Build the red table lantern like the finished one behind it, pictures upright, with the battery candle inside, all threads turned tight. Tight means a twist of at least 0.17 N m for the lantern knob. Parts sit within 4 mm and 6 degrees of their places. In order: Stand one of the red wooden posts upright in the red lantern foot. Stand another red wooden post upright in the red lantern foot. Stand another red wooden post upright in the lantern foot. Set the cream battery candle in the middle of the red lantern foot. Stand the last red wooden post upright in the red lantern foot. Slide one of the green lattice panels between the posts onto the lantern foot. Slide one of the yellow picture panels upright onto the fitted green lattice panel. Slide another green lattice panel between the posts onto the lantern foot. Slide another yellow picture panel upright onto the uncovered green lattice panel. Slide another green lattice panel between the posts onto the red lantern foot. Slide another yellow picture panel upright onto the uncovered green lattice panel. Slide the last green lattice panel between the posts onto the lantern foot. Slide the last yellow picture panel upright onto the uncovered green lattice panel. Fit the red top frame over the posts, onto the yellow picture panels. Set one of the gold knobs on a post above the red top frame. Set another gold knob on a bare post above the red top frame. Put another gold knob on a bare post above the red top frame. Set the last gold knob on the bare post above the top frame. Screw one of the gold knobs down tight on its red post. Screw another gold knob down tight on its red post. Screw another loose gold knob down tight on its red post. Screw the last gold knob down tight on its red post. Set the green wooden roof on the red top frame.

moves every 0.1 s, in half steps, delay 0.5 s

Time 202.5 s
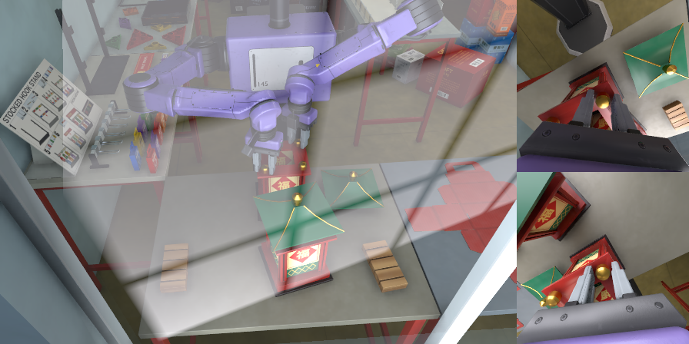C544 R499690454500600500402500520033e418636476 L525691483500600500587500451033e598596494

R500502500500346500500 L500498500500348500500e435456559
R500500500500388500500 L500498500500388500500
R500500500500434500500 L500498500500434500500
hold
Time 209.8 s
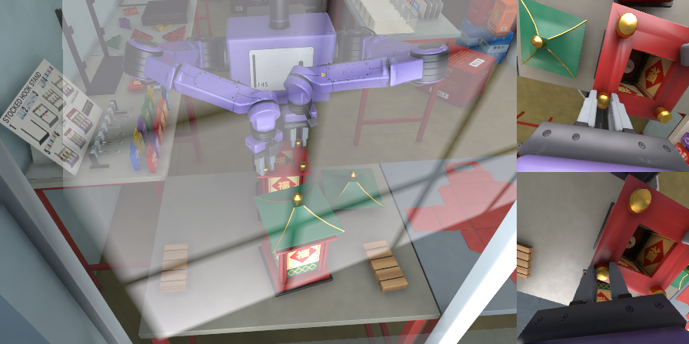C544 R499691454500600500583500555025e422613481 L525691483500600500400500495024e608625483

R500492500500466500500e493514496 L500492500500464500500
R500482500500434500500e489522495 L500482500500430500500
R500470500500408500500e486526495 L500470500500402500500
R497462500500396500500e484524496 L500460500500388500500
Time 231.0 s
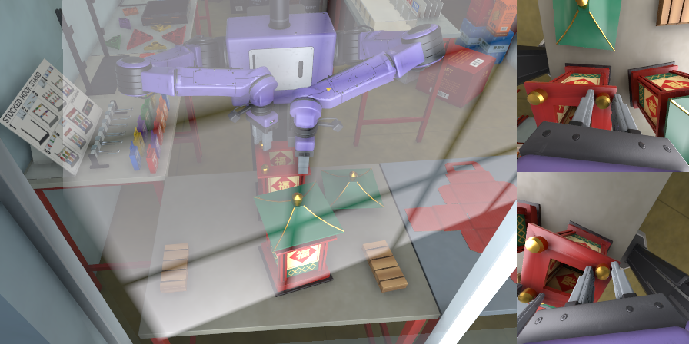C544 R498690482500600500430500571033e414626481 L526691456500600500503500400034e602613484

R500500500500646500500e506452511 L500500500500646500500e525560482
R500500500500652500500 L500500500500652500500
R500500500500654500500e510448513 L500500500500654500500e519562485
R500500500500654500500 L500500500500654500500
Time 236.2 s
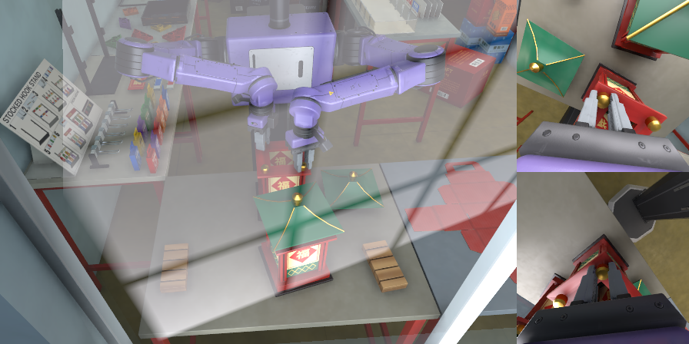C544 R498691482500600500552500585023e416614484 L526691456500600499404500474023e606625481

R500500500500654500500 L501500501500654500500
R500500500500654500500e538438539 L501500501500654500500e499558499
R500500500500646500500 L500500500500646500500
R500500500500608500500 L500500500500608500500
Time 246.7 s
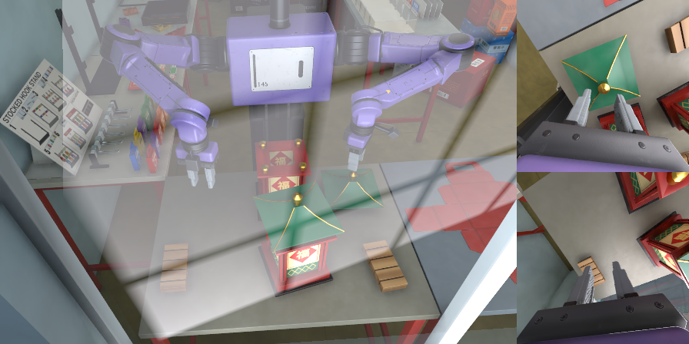C544 R458679431500600500598500479036e405611495 L569705472499600500450500413044e640634514

hold
hold
hold
L497508497
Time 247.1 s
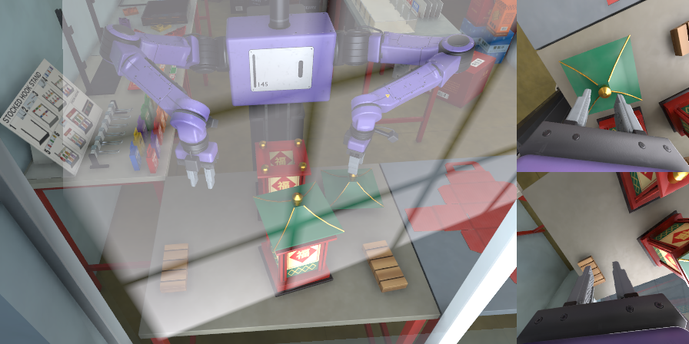C544 R458680431500600500598500479036e405610495 L569708472500600500451500413044e640635514

L494520494e495510487
L496540493500502497500e491516480
L498556496
L500558497
L500548500500500500500
L500530500
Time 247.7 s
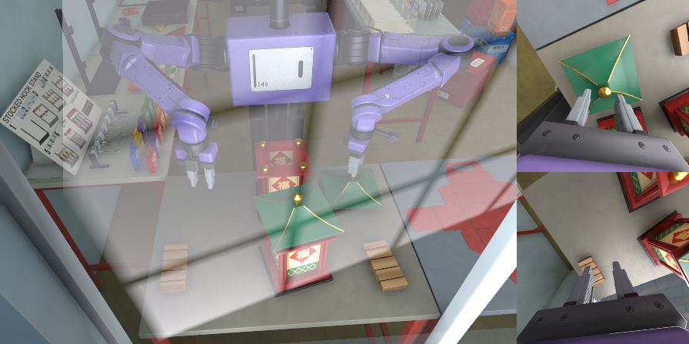C544 R458680431500600500598500479036e405611495 L569708472500600500451500413044e640635514

L499516501499500501460
L499506501499500501460
L500502500500500500460
L500500500500500500490
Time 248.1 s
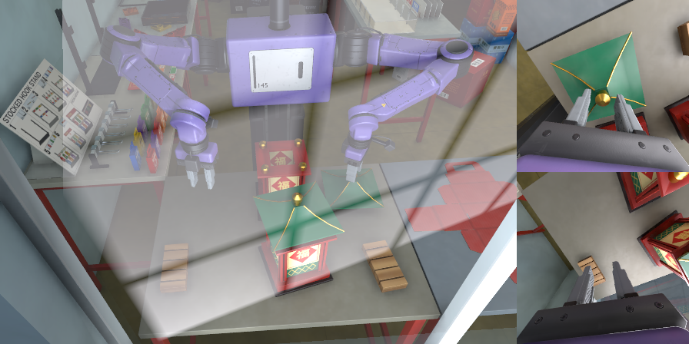C544 R457680431500600500598500479036e405611495 L569716471501600500451501413044e639638511

L500500500500500500490
L500500500500500500490
hold
hold
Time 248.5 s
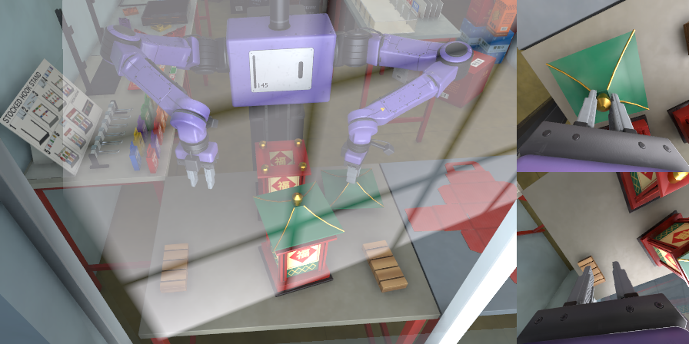C544 R458680431500600500598500479036e405611495 L569719472500600500451500413025e639639511

L500498500
L500486500
L500468500
L500436500
L500406503500498500500
L500372503e508462524
L500348503500496500500e506454525
L502334504500494500500e503448525
L497328506500490500500e499446518
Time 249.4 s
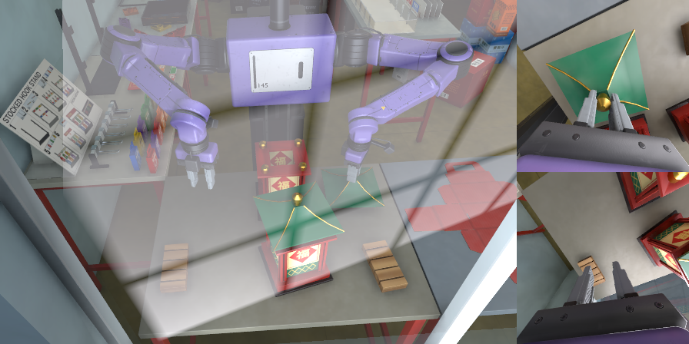C544 R458680431500600500598500479036e405611495 L569716471500600500451500413025e639639511

L487330507500488500500e489436509
L468338508500486500500
L435366504500486500500
L401396502500488500500
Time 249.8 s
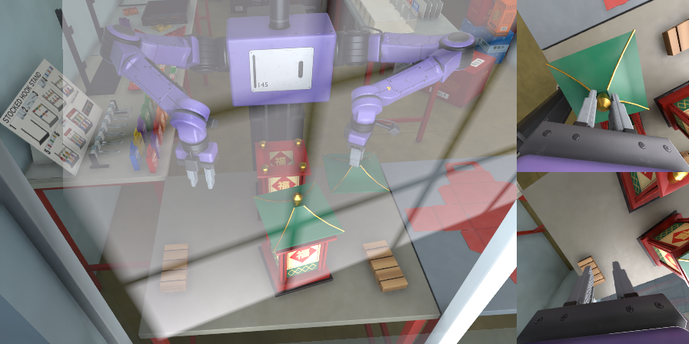C544 R458680431500600500598500479036e405611495 L569697472500600500452500412025e640633514

L367434497
L344462492e389422408
L330482490499500501500e372436402
L326490488499504501500e361452405
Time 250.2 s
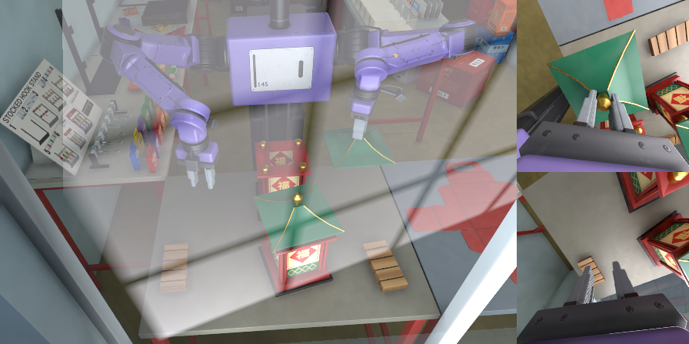C544 R458680431500600500598500479036e405611495 L567672473500600500458500409025e639624516

L330496487499508501500e355464417
L338504487499510501500e358476428
L365514487500510503500e380492443
L398526491
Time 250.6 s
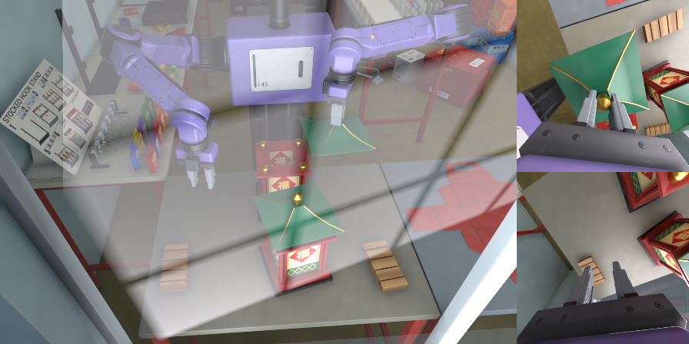C544 R458680431500600500598500479036e405610495 L547661472501600500462501408025e627609506

L439536494500504503500
L470540496
L490536499
L497526500
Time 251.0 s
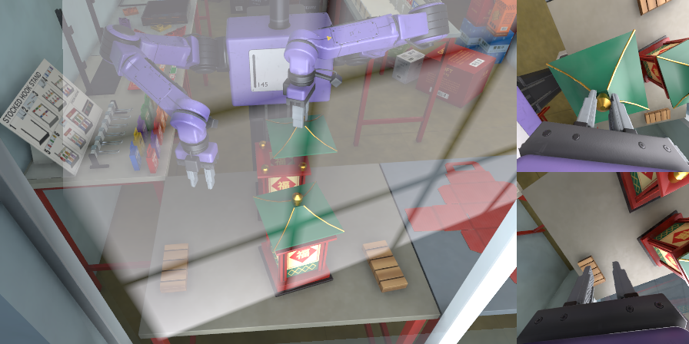C544 R458680431500600500598500479036e405611495 L521661470501600500458501409025e605602492

hold
L500506500
hold
hold
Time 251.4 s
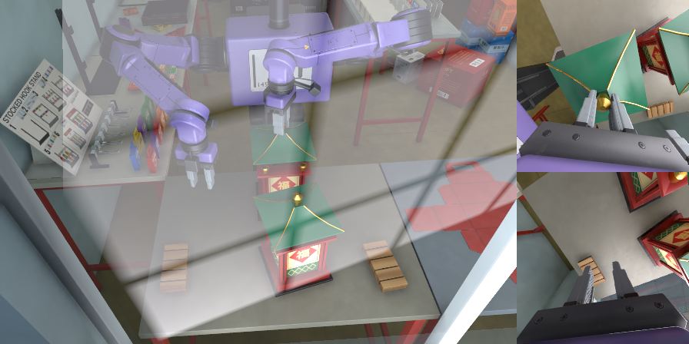C544 R457680431500600500598500479036e405611495 L511666469500600500456500410025e593603487

hold
hold
hold
L503500503499502499500
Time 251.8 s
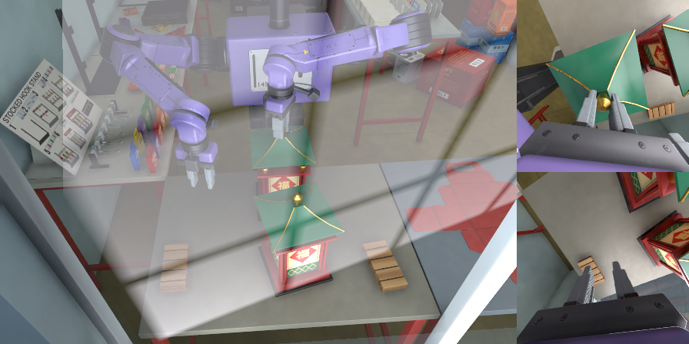C544 R457680431500600500598500479036e405611495 L511669469500600500456500410025e593604486

L506502503
L506504503
L504506501
L501508501
L500512500
L500512500
L500510500
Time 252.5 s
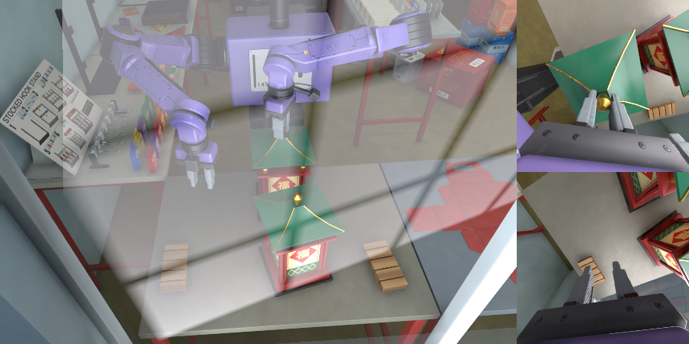C544 R457680431500600500598500479036e405611495 L511669469501600500456500410025e593604486

L500506500
L500504500
hold
hold
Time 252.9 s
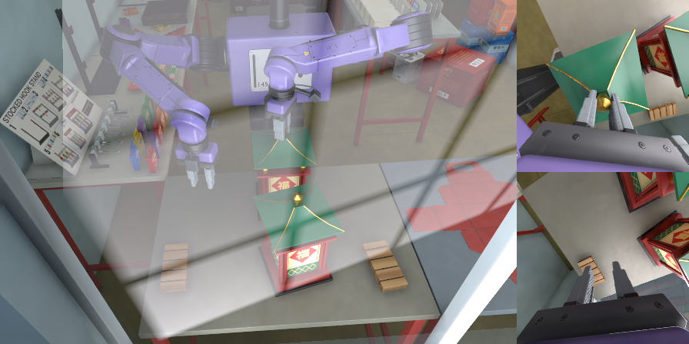C544 R458680431500600500598500479036e405611495 L512670469501600500455500411025e593605485

hold
L500500500
L500502500
hold
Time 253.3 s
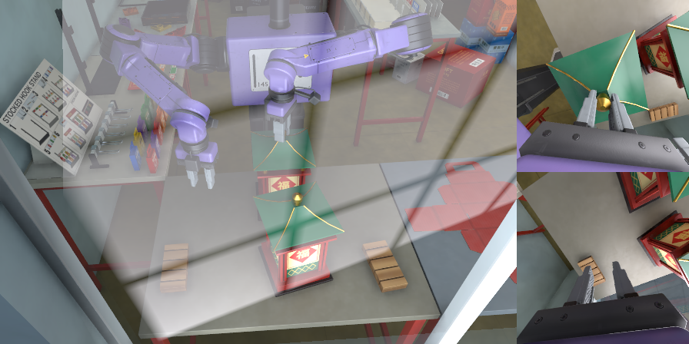C544 R458680431500600500598500479036e405611495 L512672469501600500455500411025e593605485

L500502500500500500517
hold
hold
hold
hold
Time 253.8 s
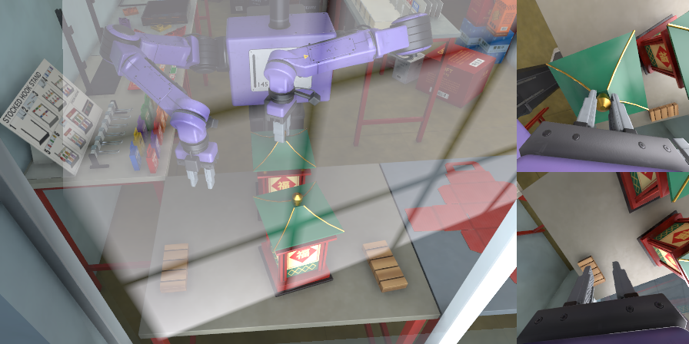C544 R458680431500600500598500479036e405611495 L512672469501600500455500411025e593606485

hold
L500498500
L500488500e503502500
L500474500
L501454501
L504442498
L521448490500494500500
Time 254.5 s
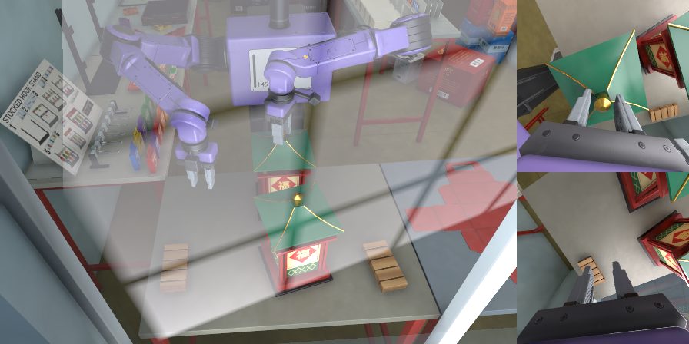C544 R458680431500600500598500479036e405611495 L512672469501600500455500411042e593606485

L543462478500488500500
L577478460500478500500e561502523
L605490445500470500500e580514527
L626496435500464500500e591520532
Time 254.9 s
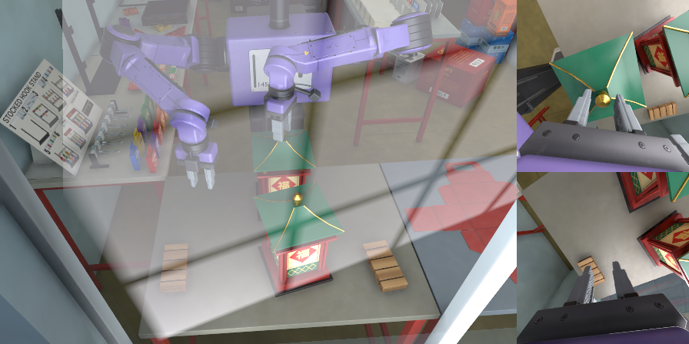C544 R458680431500600500598500479036e405611495 L512668469501600500455500411042e593605485

L636500431500462500500e591524538
L640500429500460500500e584524539
L641500428500458500500e576526539
L641500425500458500500e567526537
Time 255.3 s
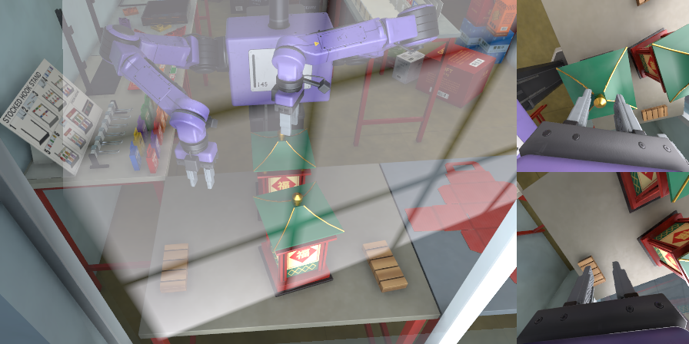C544 R457680431500600500598500479036e405611495 L518662465500600500462500408042e597602489

L640500423501460499500e556524534
L631500426500462497500e543522527
L616500434500466497500
L589498450499474499500
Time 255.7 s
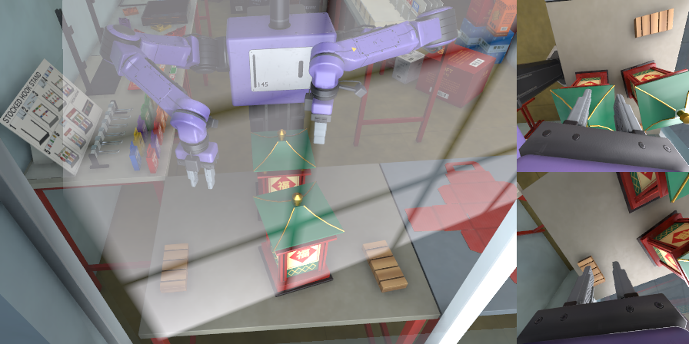C544 R458680431500600500598500479036e405611495 L539662454500600500481500402042e612606494

L561498465499482499500
L535498481499490499500
hold
hold
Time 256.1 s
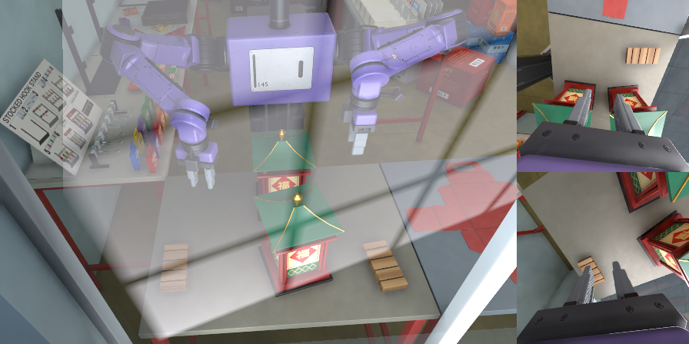C544 R458680431500600500598500479036e405611495 L561662443500600500503500400042e621610500

L501500499
hold
hold
hold
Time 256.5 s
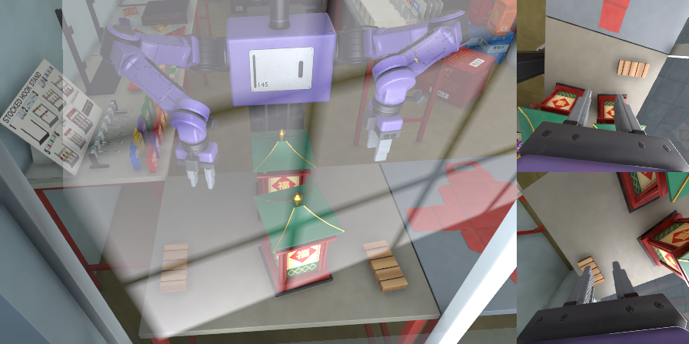C544 R458680431500600500598500479036e405611495 L571662437500600500513500401042e624612502

hold
hold
hold
hold
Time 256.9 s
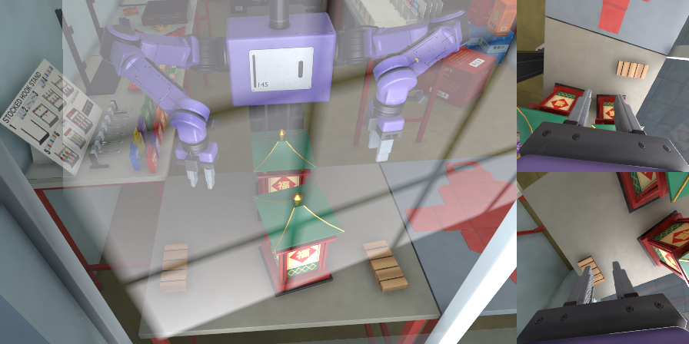C544 R458680431500600500598500479036e405611495 L571662437500600500513500401042e624612502

hold
hold
hold
hold
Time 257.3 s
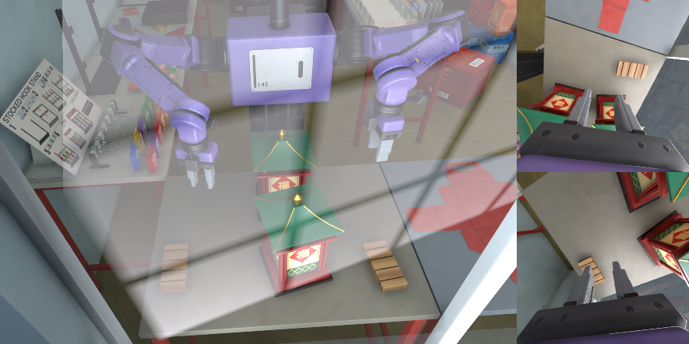C544 R458680431500600500598500479036e405611495 L571662437501600500513500401042e624612502

done
